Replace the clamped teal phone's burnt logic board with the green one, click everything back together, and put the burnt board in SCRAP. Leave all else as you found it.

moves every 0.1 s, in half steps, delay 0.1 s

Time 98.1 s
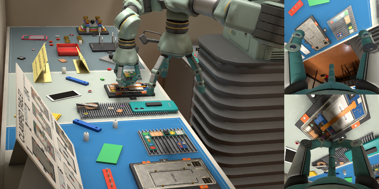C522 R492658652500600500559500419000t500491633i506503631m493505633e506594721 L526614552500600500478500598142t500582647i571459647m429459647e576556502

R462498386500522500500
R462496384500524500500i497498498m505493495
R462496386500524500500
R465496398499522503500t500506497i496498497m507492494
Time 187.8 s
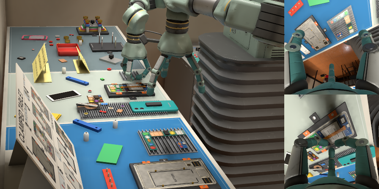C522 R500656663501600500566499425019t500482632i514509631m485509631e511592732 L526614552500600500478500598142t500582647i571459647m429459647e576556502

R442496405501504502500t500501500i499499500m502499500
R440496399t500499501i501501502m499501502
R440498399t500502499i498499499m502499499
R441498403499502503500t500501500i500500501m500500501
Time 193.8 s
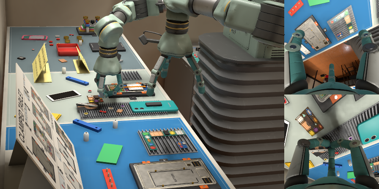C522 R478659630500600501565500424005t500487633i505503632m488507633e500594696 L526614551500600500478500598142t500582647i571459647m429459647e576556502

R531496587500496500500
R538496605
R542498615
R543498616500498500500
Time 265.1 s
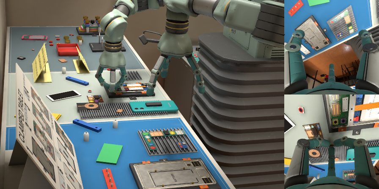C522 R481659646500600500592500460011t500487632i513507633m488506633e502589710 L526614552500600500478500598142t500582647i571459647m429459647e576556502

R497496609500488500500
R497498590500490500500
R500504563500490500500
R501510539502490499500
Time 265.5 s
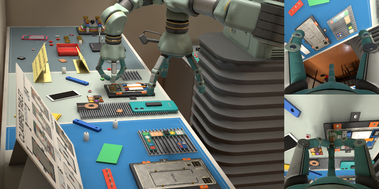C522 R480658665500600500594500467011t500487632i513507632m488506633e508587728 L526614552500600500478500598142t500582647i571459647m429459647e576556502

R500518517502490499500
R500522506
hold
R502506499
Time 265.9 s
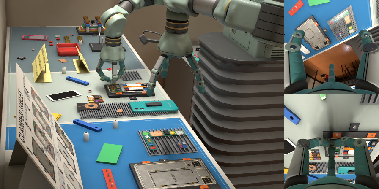C522 R480662669500600500596500472011t500487632i513507632m488506633e510588731 L526614552500600500478500598142t500582647i571459647m429459647e576556502

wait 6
R502496499
hold
hold
hold
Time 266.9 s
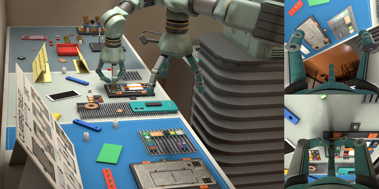C522 R480662668500600500596500472011t500487632i513507632m488506633e510588731 L526614552500600500478500598142t500582647i571459647m429459647e576556502

R503504501498500501500
R503508501
R503510501
R502506499t500504497i492496494m507498496
Rt500501499i497498498m502499499
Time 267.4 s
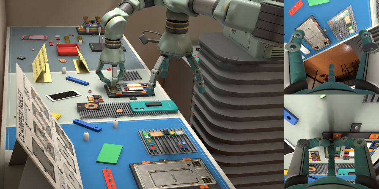C522 R480664668500600500596500472011t500487632i513507632m488506633e510590731 L526614552500600500478500598142t500582647i571459647m429459647e576556502

Rt500499500i501500500m499500500
R503498501t500498500i502501500m498501500
Rt500496500i503502500m497502500
R503498501t500496500m497502500
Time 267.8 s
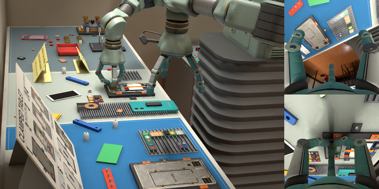C522 R480664668500600500596500472013t500486632i513507632m488506633e510590731 L526614552500600500478500598142t500582647i571459647m429459647e576556502

hold
Rm499501500
Rm499501500
R503492497
R504486494t500504500i496498500m504498500
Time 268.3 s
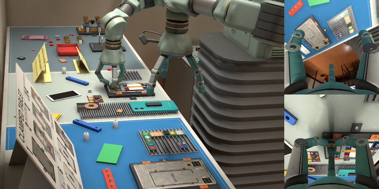C522 R480665668500600500596500472020t500482632i516509633m485509633e510590731 L526614552500600500478500598142t500582647i571459647m429459647e576556502

Rt500505500
Rt500505500i496498500m504498500
Rt500504500i496498500m505498500
Rt500504500i496498500m505498500
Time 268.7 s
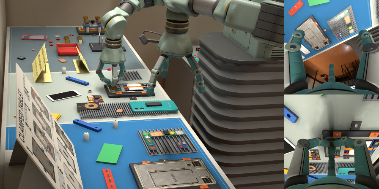C522 R481663668500600500596500472011t500487632i512507633m488507633e510589730 L526614552500600500478500598142t500582647i571459647m429459647e576556502

Rt500504500i496498500m504497500
Rt500504500i496497500m504497500
Rt500504500i496497500m504497500
Rt500505500i495497500
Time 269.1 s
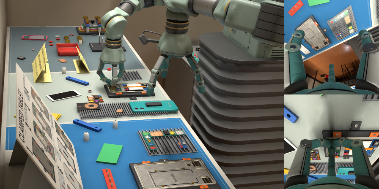C522 R481663668500600500596500472001t500492633i508504633m493504633e510589730 L526614552500600500478500598142t500582647i571459647m429459647e576556502

R503502501t500503498i496498497m504498497
R503508501t500503497i495498496m505497496
R503512501t500504497i495497496
R503512503
R503516503m505497497
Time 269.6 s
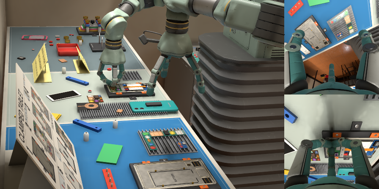C522 R481664668500600500596500472000t500493633i507503633m494504633e510590730 L526614552500600500478500598142t500582647i571459647m429459647e576556502

R504520505t500506497i492496495m508495495
Rt500508495i489494492m511494492
hold
hold
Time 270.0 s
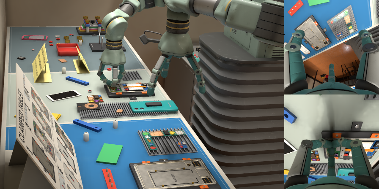C522 R481665668499600499596500472000t500494632i507503632m494503633e510590731 L527614552500600500478500598142t500582647i571459647m429459647e576556502

hold
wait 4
R503504501
R500490500i490495494
R500480500t500503498i494497496m506496496
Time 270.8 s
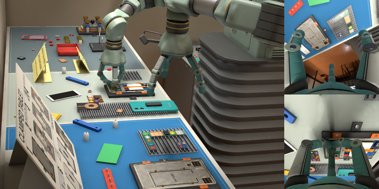C522 R481665668500600500596500472000t500494632i507503632m494503632e510590730 L526614551500600500478500598142t500582647i571459647m429459647e576556502

R502470499500502500500t500499499i499500498m501499498
R505460496500512500500t500487502i510506500m489506500
R506456489500524500500t500486502i512507500m488507500
R507460474500534500500t500489501i510506501
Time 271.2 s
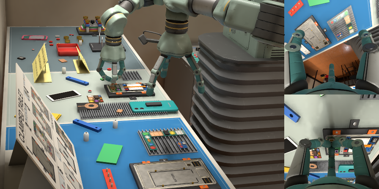C522 R481660667500600500595500468009t500487633i510506632m490506632e509588731 L526614552500600500478500598142t500582647i571459647m429459647e576556502

R509470453500538500500t500495499
R513482430500540500500
R516492412500540500500
R520496399500540500500
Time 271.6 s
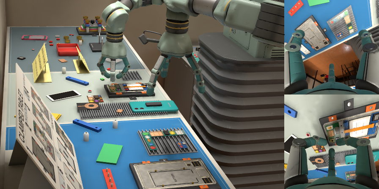C522 R482655658500600500584500446026t500479632i518510633m482510633e507587725 L526614552500600500478500598142t500582647i571459647m429459647e576556502

R521498392500540500500
R522498390500540500500
R522498390501540502500
R521498392500540500500
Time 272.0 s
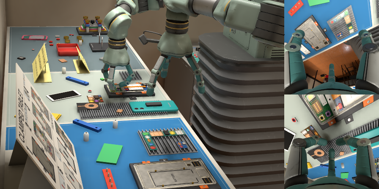C522 R485655638500600500568500427026t500479632i518510633m482511633e502590709 L526614551500600500478500598142t500582647i571459647m429459647e576556502

R520496399500540500500
R517496413498540501500
R514498434498540501500
R511500457498540501500
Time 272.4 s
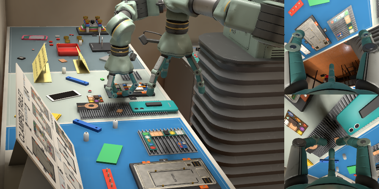C522 R488655620500600500547500412026t500479632i518510633m482511633e500593691 L526614551500600500478500598142t500582647i571459647m429459647e576556502

R506500478500540500500
R503502492500530500500
R502504499500518500500
R503504501
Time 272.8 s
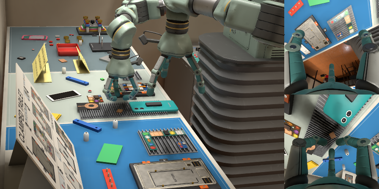C522 R489655615500600500527500404026t500479632i518510633m482511633e500595685 L526614551500600500478500598142t500582647i571459647m429459647e576556502

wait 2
R501498502
hold
R501500502
R503514503
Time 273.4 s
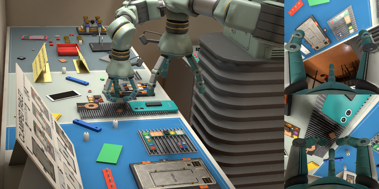C522 R489656615500600500525500403026t500479632i518510633m482511633e501596685 L526614551500600500478500598142t500582647i571459647m429459647e576556502

R503530503
R505542502
R503544503
R503536503
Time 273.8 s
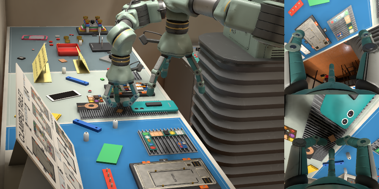C522 R489662615500600500525500403026t500479632i518510633m482511633e501599685 L526614551500600500478500598142t500582647i571459647m429459647e576556502

R502524504
R503512501
hold
hold
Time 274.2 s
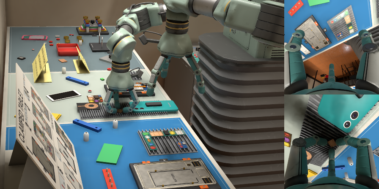C522 R489667615500600500525500403026t500479632i518510633m482511633e502603684 L526614551500600500478500598142t500582647i571459647m429459647e576556502

Rt500505500i496498500m504498500
Rt500506500m505497500
Rt500501500i499500499m501499499
Rt500502499i497498498m503498498
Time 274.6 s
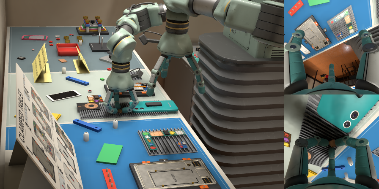C522 R489667615500600500525500403019t500483633i516509633m485509633e502603684 L526614551500600500478500598142t500582647i571459647m429459647e576556502

Rt500503498i495497497m505497497
Rt500504498i494496497m505497497
R502496504t500505497m506496496
R502490504i493496496m507496496
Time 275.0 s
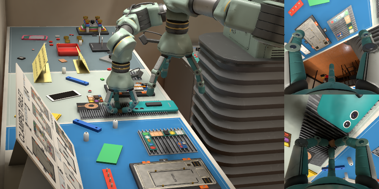C522 R489667615500600500525500403019t500483632i515509632m485508632e502603684 L526614551500600500478500598142t500582647i571459647m429459647e576556502

R502482504t500506497i492495495m508496495
R501468502t500506496i491495494
R503462501t500507496m509495494
R503470501
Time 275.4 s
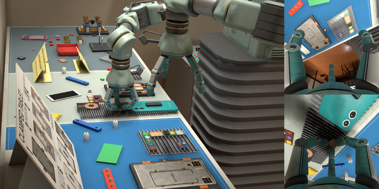C522 R489663615500600500525500403019t500483633i515509632m485509632e502601685 L526614551500600500478500598142t500582647i571459647m429459647e576556502

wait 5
R502498504
hold
hold
R500492506498494501500
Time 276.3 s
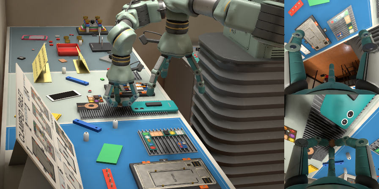C522 R489661615500600500525500403019t500483633i515509632m485509632e501599685 L526614551500600500478500598142t500582647i571459647m429459647e576556502

R500486511498490501500
R497484525500484500500
R494486543500480500500
R488492572500478500500
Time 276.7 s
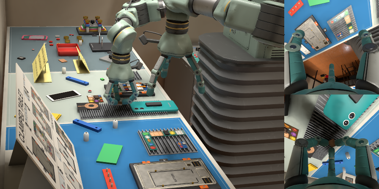C522 R489659617500600500530500405019t500483633i515509632m485509632e501598687 L526614551500600500478500598142t500582647i571459647m429459647e576556502

R484494595500476500500
R481498613500476500500
R479498623500476500500
R478498626500478500500
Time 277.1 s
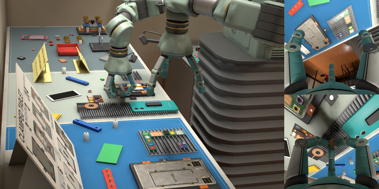C522 R486658632500600500544500410019t500483633i515509632m485509632e501595701 L526614551500600500478500598142t500582647i571459647m429459647e576556502

R479496623500478500500
R482498609500478500500
R486498588500476500500
R490502560502476499500
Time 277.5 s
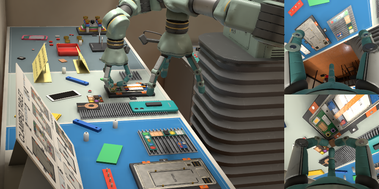C522 R482658654500600500556500417019t500483633i515509632m485509632e506592721 L526614552500600500478500598142t500582647i571459647m429459647e576556502

R495508536502478499500
R499518518500484500500
R500522506500490500500
R501516502501494502500
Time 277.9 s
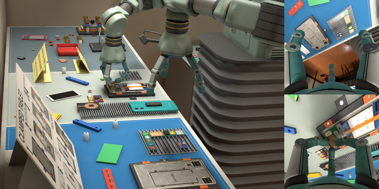C522 R481660662500600500567500426019t500483633i515509632m485509632e508592727 L526614552500600500478500598142t500582647i571459647m429459647e576556502

hold
hold
hold
hold
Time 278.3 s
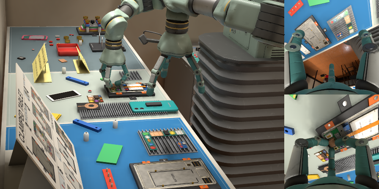C522 R481663663500600500569500428019t500483633i515509632m485509632e508593727 L526614552500600500478500598142t500582647i571459647m429459647e576556502

hold
R502498499
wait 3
R502502499
R502506499497500499500
R502508499
R503506501t500505497i493496495m507496496
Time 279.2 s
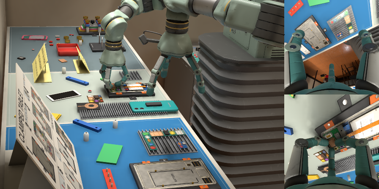C522 R481664662500600500569500428019t500483633i515509632m485509632e508593726 L526614552500600500478500598142t500582647i571459647m429459647e576556502

Rt500502499i497498499m502499499
Rt500499500i501501500m499500500
Rt500498500i502501500m498501500
Rt500496500i503502500m496502500
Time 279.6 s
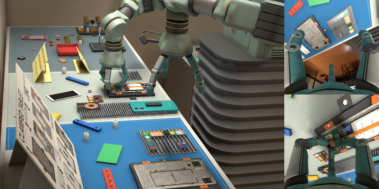C522 R481664662500600499569499428019t500482633i515509633m485508632e509594727 L526614552500600500478500598142t500582647i571459647m429459647e576556502

hold
hold
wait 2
R505492502
R508488503t500505500i496498500m504498500
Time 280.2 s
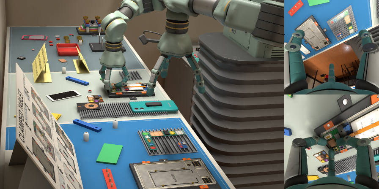C522 R481664662500600499569499428027t500479633i518511633m482510633e509594727 L526614552500600500478500598142t500582647i571459647m429459647e576556502

Rt500506500i496497500
Ri496497500m504498500
R503496501t500504500i496497500m504498500
Rt500504500i496498500m504498500
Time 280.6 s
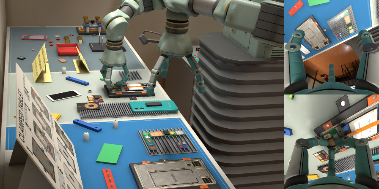C522 R482663662500600499569499428018t500484633i515508633m485509633e509593727 L526614552500600500478500598142t500582647i571459647m429459647e576556502

Rt500500499i498499499m502499499
Rt500503498i495497497m505497497
Rt500501499i498499499m502499499
Rt500504499i496498498m504498498
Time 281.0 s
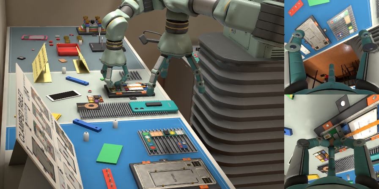C522 R482663662500600499569499428011t500486632i511506632m489507632e509593727 L526614552500600500478500598142t500582647i571459647m429459647e576556502

Rt500505498i494497496m506497496
Rt500499501i500500501m500500501
R503504501t500498502i503502503m497501503
R503510501i503502503
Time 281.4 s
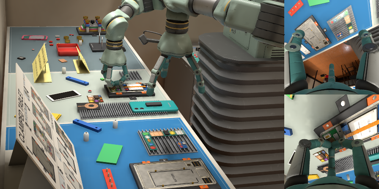C522 R482663662500600499569499428002t500491631i507504630m493504630e509593727 L526614552500600500478500598142t500582647i571459647m429459647e576556502

R503514503
R503512503
R504514505
R506518504502500499500
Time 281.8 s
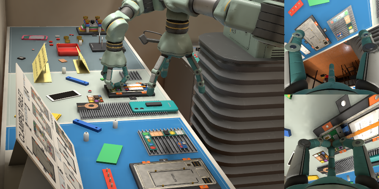C522 R482664662500600499569499428007t500488632i510506632m490506632e509594727 L526614552500600500478500598142t500582647i571459647m429459647e576556502

hold
R506516504i501501501m500501501
Rt500499502
Ri502501502m499501502
Rt500500501i499499500m501500500
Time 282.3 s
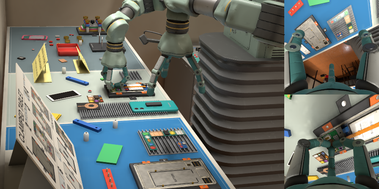C522 R482665663499600499569500428007t500488631i510506631m490506631e509594727 L526614551500600500478500598142t500582647i571459647m429459647e576556502

Rt500502499i496497498m504498498
Rt500505498i493496496m507496496
Rt500505498i493496496m507496496
hold
Rt500502500i496497498m503499499
Rt500501501i497498499m501499500
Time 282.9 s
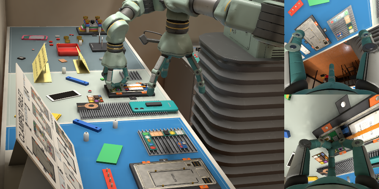C522 R482665663500600500569500428000t500491629i507505629m494503629e509595727 L526614551500600500478500598142t500582647i571459647m429459647e576556502

Rt500500501i498498500
R503508501t500499502i499499501m499500502
R500498500m499501502
R499484498t500499502i500500501
R499470498t500497502i501501501m497502502
R500454500t500495502i504502502m495503502
R503436501t500494502i506504502m493504502
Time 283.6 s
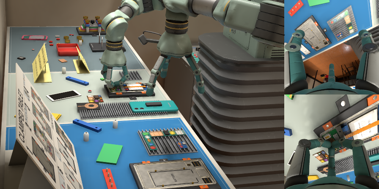C522 R482663662500600500569500428004t500489631i508505631m492505631e509593727 L526614552500600500478500598142t500582647i571459647m429459647e576556502

R504424500t500495501i506503502
R503424501
R503438501
R501462502
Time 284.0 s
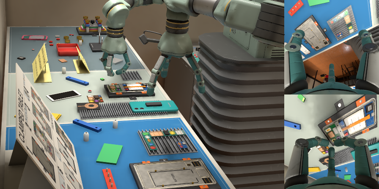C522 R482650662500600500569500428017t500484633i514508633m486508633e508587728 L526614552500600500478500598142t500582647i571459647m429459647e576556502

hold
hold
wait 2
Rt500492506i507504506m493504506
Rt500476514i524514515m476514515
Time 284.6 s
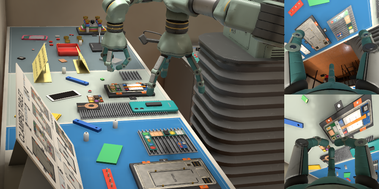C522 R482647662500600500569500428017t500484632i514508633m486508633e508584728 L526614552500600500478500598142t500582647i571459647m429459647e576556502

Rt500451516i542525516m458525516
Rt500448508i544525508m456525508
Rt500462500i535520499m465520499
Rt500479496
